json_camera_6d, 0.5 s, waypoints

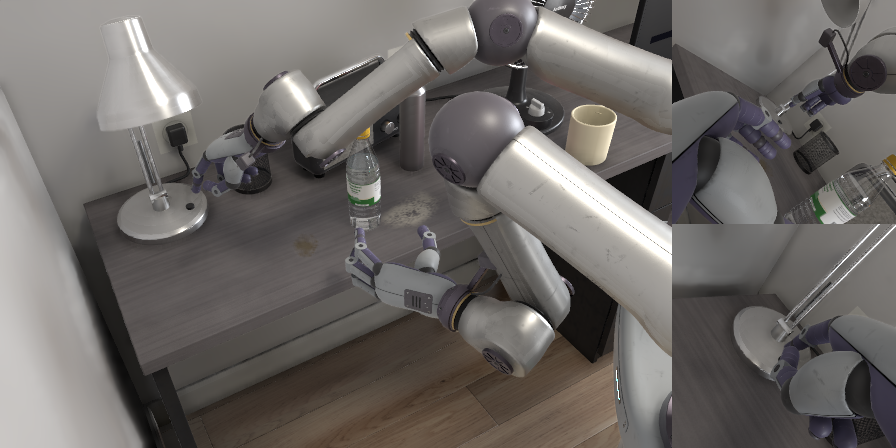R -175 -42 1086, -2 75 66, -84 -37 40, 0, tips 37 86 104, 29 124 133, 5 28 84, -11 25 77. L 84 20 967, -10 -58 81, 99 -12 4, 80, tips 17 -3 137, 27 -100 138, 6 -99 138, -16 -100 134. Camera 745, -7 -76 -64
{"right": {"position": [-0.175, -0.042, 1.086], "rotation": [-0.545, 0.543, -0.639, -0.838, -0.368, 0.402], "gripper": 0.000, "thumb": [0.037, 0.086, 0.104], "index": [0.029, 0.124, 0.133], "middle": [0.005, 0.028, 0.084], "ring": [-0.011, 0.025, 0.077]}, "left": {"position": [0.084, 0.020, 0.967], "rotation": [-0.073, -0.806, -0.587, 0.993, -0.116, 0.037], "gripper": 0.080, "thumb": [0.017, -0.003, 0.137], "index": [0.027, -0.100, 0.138], "middle": [0.006, -0.099, 0.138], "ring": [-0.016, -0.100, 0.134]}}

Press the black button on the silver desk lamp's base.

{"right": {"position": [-0.202, -0.036, 1.143], "rotation": [-0.550, 0.544, -0.633, -0.835, -0.371, 0.406], "gripper": 0.000, "thumb": [0.036, 0.086, 0.103], "index": [0.029, 0.124, 0.132], "middle": [0.005, 0.028, 0.084], "ring": [-0.011, 0.025, 0.077]}, "left": {"position": [0.084, 0.020, 0.967], "rotation": [-0.073, -0.806, -0.587, 0.993, -0.116, 0.037], "gripper": 0.080, "thumb": [0.017, -0.002, 0.137], "index": [0.027, -0.100, 0.138], "middle": [0.005, -0.100, 0.138], "ring": [-0.016, -0.100, 0.134]}}
